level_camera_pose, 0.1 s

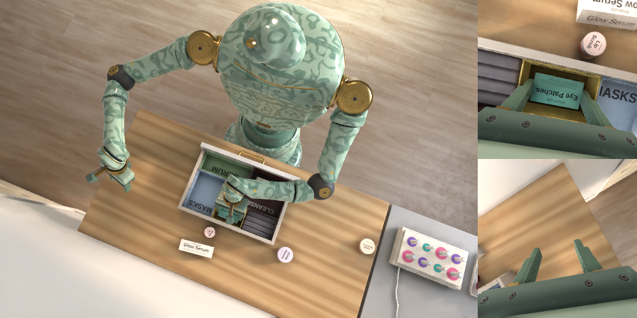R -429 1156 210, -22 94 -27, -78 0 63, 59. L -43 1275 115, -11 94 -31, -93 1 36, 80. Base. Camera 2094, -1 97 25, 100 1 0
R393789303478594473422500563059 L489819279489594469407501536080 B500500500

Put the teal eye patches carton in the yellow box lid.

L489819279488594469407500536095
